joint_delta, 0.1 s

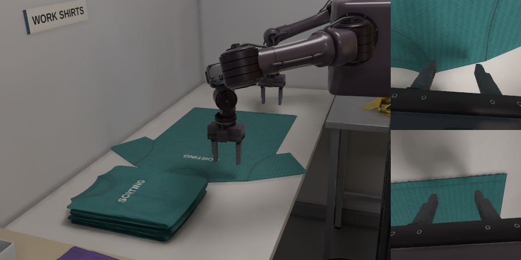R joints 80 81 -99 96 -71 -3 17, 401 -461 68, 0 1 -100, -100 5 0, 63. L joints 85 40 -105 105 -73 -9 61, 431 157 69, 0 0 -100, -100 5 0, 66. Torso joints 762. Base. Camera 57 1403 687, 33 -87 -37, -94 -34 -6

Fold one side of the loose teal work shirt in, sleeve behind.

R492494497492511499498500 L492497496493508494495500 B500500500
